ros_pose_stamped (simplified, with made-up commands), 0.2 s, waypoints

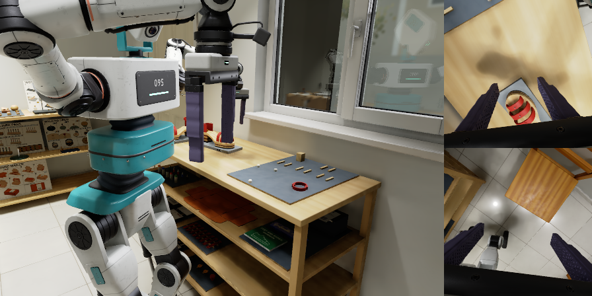R 459 -277 320, 0 0 -100, 0 -100 0, 128. L 167 601 184, -4 2 -100, -73 -68 2, 74. Base. Camera 687 -775 472, -37 89 -28, 92 39 1
right_pose: {position: {x: 0.4585, y: -0.2768, z: 0.3197}, orientation: {x: 1.000, y: 0.000, z: 0.000, w: 0.000}}
right_gripper: {position: 0.1280}
left_pose: {position: {x: 0.1668, y: 0.6011, z: 0.1840}, orientation: {x: -0.917, y: 0.399, z: 0.024, w: 0.000}}
left_gripper: {position: 0.0740}
base: {forward: 0.0000, left: 0.0000, turn_left: 0.000}

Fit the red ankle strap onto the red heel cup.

right_pose: {position: {x: 0.4588, y: -0.2762, z: 0.3194}, orientation: {x: 1.000, y: 0.000, z: 0.000, w: 0.000}}
left_pose: {position: {x: 0.2622, y: 0.5321, z: 0.1833}, orientation: {x: -0.873, y: 0.487, z: 0.015, w: -0.002}}
base: {forward: 0.0004, left: -0.0001, turn_left: 0.000}
